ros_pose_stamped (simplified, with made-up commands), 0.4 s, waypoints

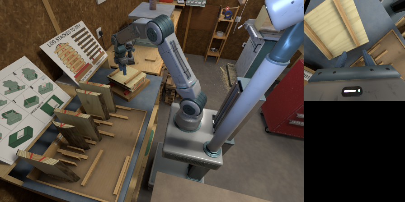R 545 -239 227, 0 2 -100, -74 68 1, 50. Base. Camera 160 547 844, 14 -67 -73, -97 -23 2
pose: {position: {x: 0.5452, y: -0.2391, z: 0.2271}, orientation: {x: -0.402, y: 0.916, z: 0.009, w: 0.003}}
gripper: {position: 0.0500}
base: {forward: 0.0000, left: 0.0000, turn_left: 0.000}

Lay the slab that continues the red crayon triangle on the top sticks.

pose: {position: {x: 0.6084, y: -0.1269, z: 0.2792}, orientation: {x: -0.179, y: 0.984, z: 0.004, w: 0.001}}
base: {forward: -0.0001, left: 0.0000, turn_left: 0.000}
